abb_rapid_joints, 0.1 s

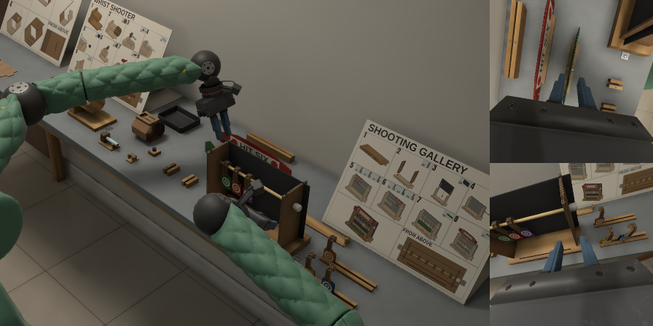R joints 90 53 -77 136 -136 92 80, 698 -180 158, 81 -4 -58, -5 -100 0, 32. L joints 98 34 -91 68 -67 83 -59, 972 187 104, -2 -37 -93, -100 5 0, 24. Torso joints 464. Base. Camera -215 -821 1124, 64 50 -58, 64 -77 4
T_ROB_R: MoveAbsJ [89.7,53.3,-76.9,135.7,-135.9,92.0,80.2], vmax, fine, tool0;
T_ROB_R: g_MoveTo 32.2;
T_ROB_L: MoveAbsJ [97.8,34.2,-91.0,68.5,-66.9,83.4,-58.9], vmax, fine, tool0;
T_ROB_L: g_MoveTo 23.8;
Set_torso [463.9];
Set_base [0.0,0.0,0.0];

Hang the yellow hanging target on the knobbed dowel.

T_ROB_R: MoveAbsJ [88.9,60.3,-76.9,137.8,-134.7,87.9,77.6], vmax, fine, tool0;
T_ROB_L: MoveAbsJ [97.9,34.1,-91.0,68.4,-66.8,83.5,-58.9], vmax, fine, tool0;
Set_torso [461.2];
